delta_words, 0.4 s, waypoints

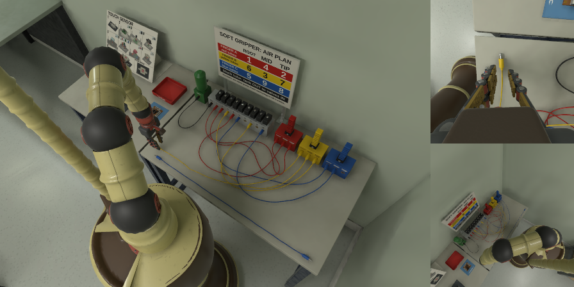R -396 1230 771, 0 100 1, 50 -1 86, 27. Base. Camera 2135, -7 85 52, 100 9 0

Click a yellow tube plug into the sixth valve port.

R left 4 down 46 near 1 ccw 2 B500500500
